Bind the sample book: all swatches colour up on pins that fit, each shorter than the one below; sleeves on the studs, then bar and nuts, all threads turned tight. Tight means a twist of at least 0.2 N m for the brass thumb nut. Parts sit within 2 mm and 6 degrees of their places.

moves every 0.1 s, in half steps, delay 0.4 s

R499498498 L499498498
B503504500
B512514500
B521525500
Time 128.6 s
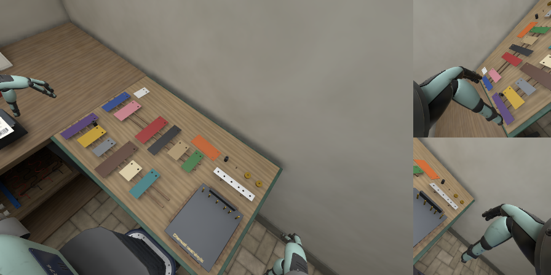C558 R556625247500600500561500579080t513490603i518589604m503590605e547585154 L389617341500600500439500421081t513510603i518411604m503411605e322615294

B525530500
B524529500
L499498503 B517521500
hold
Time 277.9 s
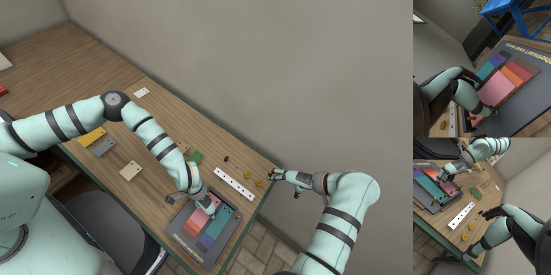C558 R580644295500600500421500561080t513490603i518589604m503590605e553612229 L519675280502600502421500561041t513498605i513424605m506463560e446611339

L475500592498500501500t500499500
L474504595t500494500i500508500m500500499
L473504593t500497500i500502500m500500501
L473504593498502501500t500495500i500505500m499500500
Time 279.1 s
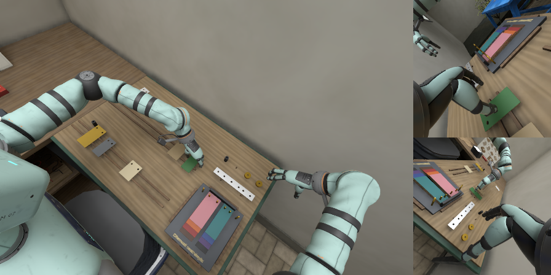C558 R580644295500600500421500561080t513490603i518589604m503590605e553612229 L508671327502600499421502562035t513493605i513428605m506463562e420616361

L497498499500500500500
hold
hold
L496508500e506502498
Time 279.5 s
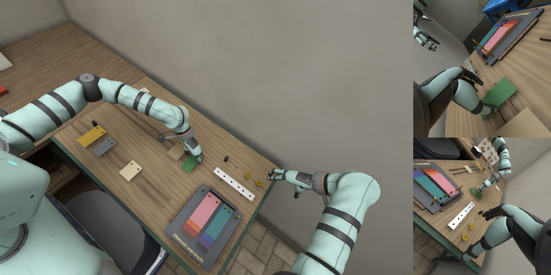C558 R580644295500600500421500561080t513490603i518589604m503590605e553612229 L507674330502600500421502562035t513493605i513428605m506463562e419619362

L495518498498500501500
L497520497
L497520499500498500500
L497518499
L496516500t500498500i500503500
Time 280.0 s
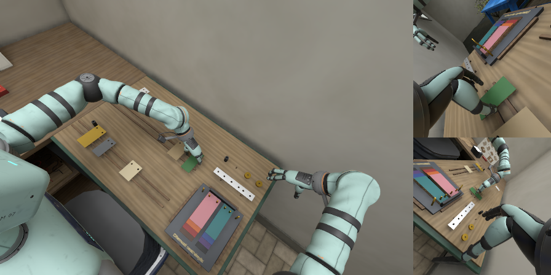C558 R580644295500600500421500561080t513490603i518589604m503590605e553612229 L507676330501600499421501562035t513493605i513428605m506463562e419618362

L496508500t500492500i500509500
Lt500488500i500512500
Lt500489500i500510500
Lt500498500i500502500
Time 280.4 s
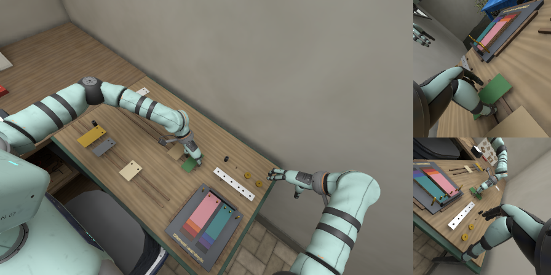C558 R580644295500600500421500561080t513490603i518589604m503590605e553612229 L507680330501600499421501561035t513493605i513428605m506463562e419621361

Lt501493499i501508499m500500498
Lt501487497i502514497m500500497
hold
L497490499t501484497i502517497m500500497
L497480499i501516497m500500497
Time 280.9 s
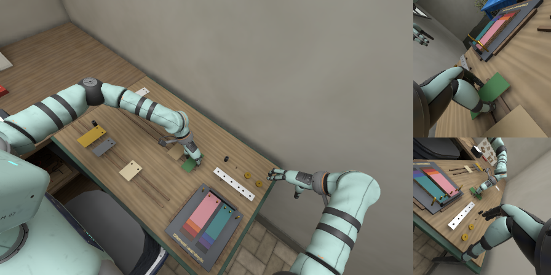C558 R580644295500600500421500561080t513490603i518589604m503590605e553612229 L507681330501600499421501561026t512488605i512435606m506463562e419622361

L497466499
L500452494m500500497
L508440473
L521438451
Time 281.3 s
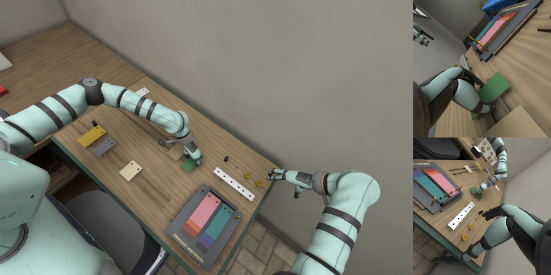C558 R580644295500600500421500561080t513490603i518589604m503590605e553612229 L507681330501600499421501561025t513487604i513436605m506463559e419622361

L533452426m500500498
L542472406e563474459
L544482400e569480451
L544484400m500499498e566486443
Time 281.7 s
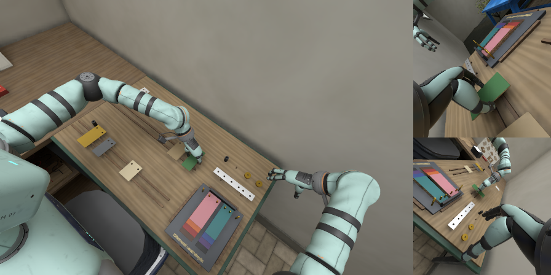C558 R580644295500600500421500561080t513490603i518589604m503590605e553612229 L508672328501600499421502561025t513487604i512436605m506463556e420616361

L544484400e563488438
L542484401e561490432
L542486401e559494427
L543486403
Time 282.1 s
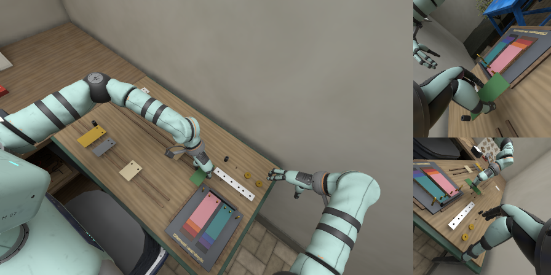C558 R580644295500600500421500561080t513490603i518589604m503590605e553612229 L517665309500600499421501561025t513487604i512436605m506463554e433610353

L535496417
L527508438
L512522465
L503532490e508516484
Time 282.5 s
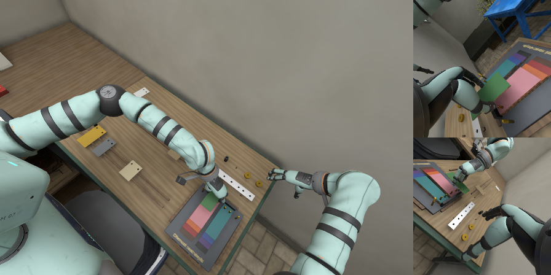C558 R580644295500600500421500561080t513490603i518589604m503590605e553612229 L527662287500600499421501561026t513487604i512436605m506462553e447606338

L496534501e506506489
L496528501
L497514499
hold
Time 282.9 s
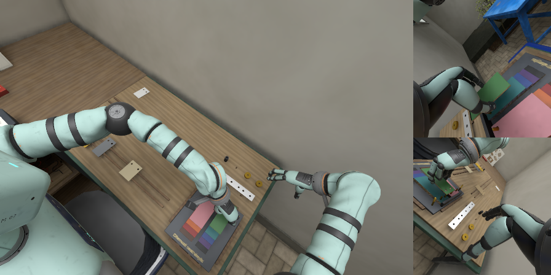C558 R580644295500600500421500561080t513490603i518589604m503590605e553612229 L534664273500600499421501561026t513487604i512436605m506462553e454608326

L496498500
hold
hold
hold
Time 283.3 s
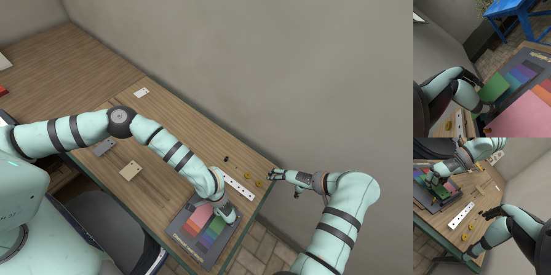C558 R580644295500600500421500561080t513490603i518589604m503590605e553612229 L534671273501600499421501561026t513487604i512436605m506462553e454610325

hold
L496500500501502497500
L496504500
L496504501
L496504501
L497506499
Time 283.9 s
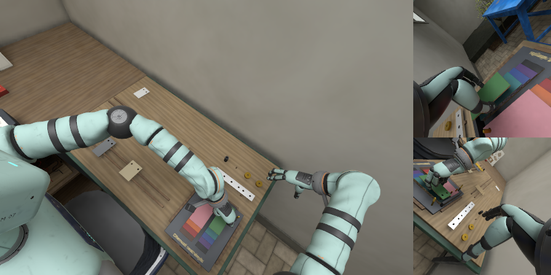C558 R580644295500600500421500561080t513490603i518589604m503590605e553612229 L534671273501600499421502561026t513487604i512436605m506462553e454610325

L497506499
hold
hold
L496496500
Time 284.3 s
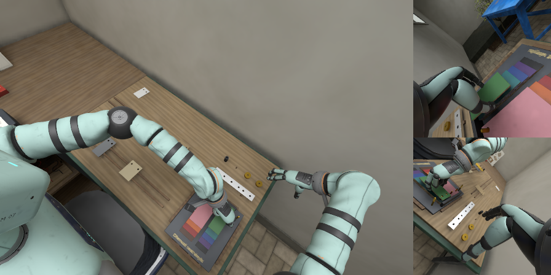C558 R580644295500600500421500561080t513490603i518589604m503590605e553612229 L534673274502600499421502562026t513487604i512436605m506462553e454611325

Lt500483498
hold
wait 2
L497506497
L497512497t500488498i501512498
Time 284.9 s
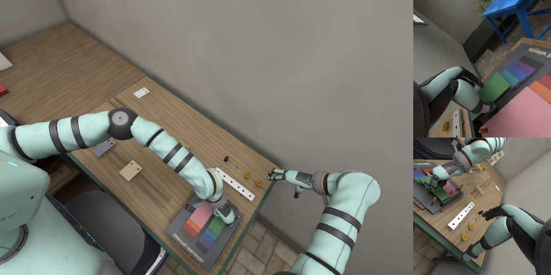C558 R580644295500600500421500561080t513490603i518589604m503590605e553612229 L534674273502600499421502562026t513487604i512436605m506462553e454612325

L496508500t500496500i500504500
Lt500501500i500499500
Lt500501500i500499500
Lt500502500i500498500
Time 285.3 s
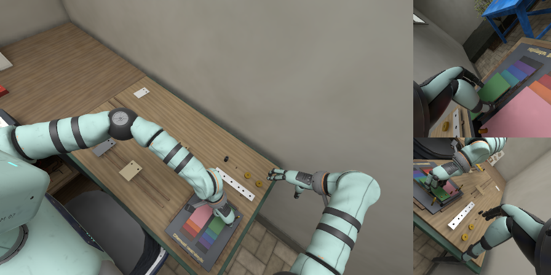C558 R580644295500600500421500561080t513490603i518589604m503590605e553612229 L534674273502600499421502562026t512487605i512436605m506462553e454612325

Lt500502500i500498500
L497496499498498501500t500504500i500496500
Lm500500501
Lt501501500m500501505
